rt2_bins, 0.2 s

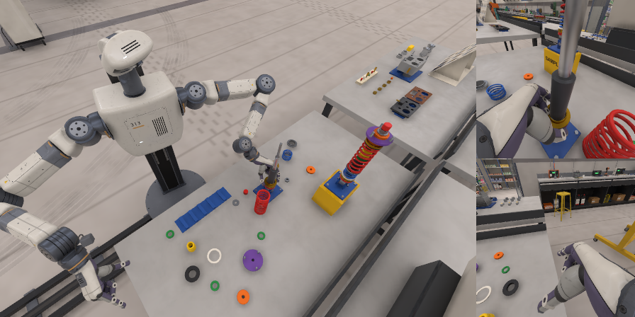R 595 -272 195, 20 57 -80, 94 -34 0, 72, tips 15 -12 123, 15 106 124, 6 43 74, -10 40 66, -21 39 60. L 477 392 95, 62 -16 -76, -26 -97 0, 36, tips 15 -13 125, 15 -84 125, 6 -44 74, -10 -40 66, -21 -39 59. Base. Camera 852 -33 987, -51 32 -80, 51 86 3

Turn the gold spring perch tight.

0 128 128 128 128 128 128 64 128 128 128 128 128 128 128 128 128 128 128 128 128 128 128 129 129 128 128 129 73 161 128 129 128 128 130 128 128 128 128 128 128 128 128 128 128 128 128 128
